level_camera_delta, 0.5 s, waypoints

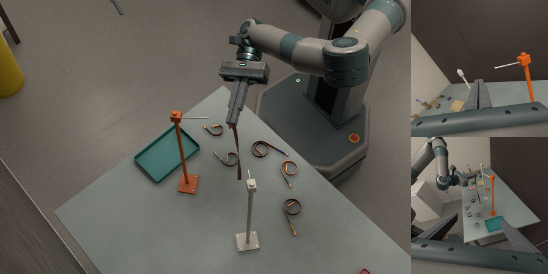R -241 1170 1123, 46 61 -64, -89 27 -38, 128. L 15 1236 744, -26 23 -94, -90 29 32, 2. Camera 2474, -4 87 49, 100 5 0

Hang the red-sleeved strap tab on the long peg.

R499500501 L461478512494485505498
